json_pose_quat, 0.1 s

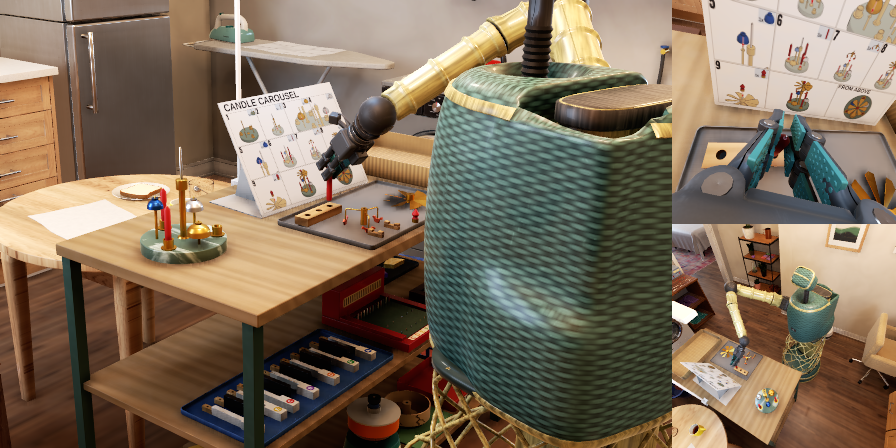R 792 -168 121, 72 3 -69, 4 -100 0, 13. Base. Camera -852 1112 708, 74 -59 -33, -62 -79 2
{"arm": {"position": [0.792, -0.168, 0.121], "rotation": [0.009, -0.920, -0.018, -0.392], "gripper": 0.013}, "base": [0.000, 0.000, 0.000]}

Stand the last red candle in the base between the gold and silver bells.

{"arm": {"position": [0.790, -0.148, 0.140], "rotation": [0.014, -0.920, -0.030, -0.391], "gripper": 0.000}}
